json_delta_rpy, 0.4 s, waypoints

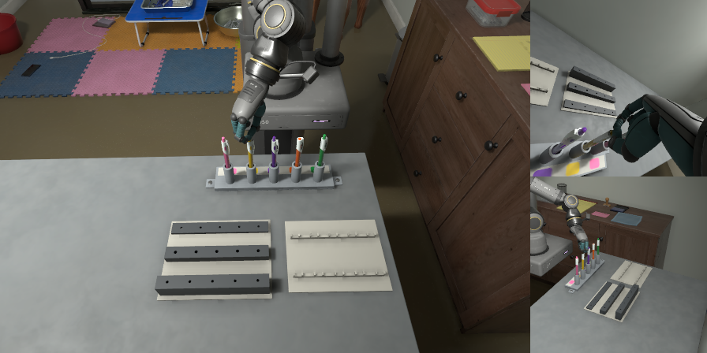R 386 -71 146, 8 -6 -100, 77 -63 10, 0, tips 14 34 89, 17 42 91, 6 38 51. Base. Camera 839 -30 602, -62 -1 -79, 0 100 -2

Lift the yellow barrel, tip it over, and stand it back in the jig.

{"arm": {"position": {"x": 0.0, "y": 0.0, "z": 8.0}, "thumb": {"thumb_x": 0.8, "thumb_y": 0.2, "thumb_z": -0.8}, "index": {"index_x": 0.4, "index_y": -0.8, "index_z": -1.1}, "middle": {"middle_x": 0.0, "middle_y": -1.1, "middle_z": 4.6}}, "base": {"forward": 0.1, "left": 0.0, "turn_left": 0.0}}
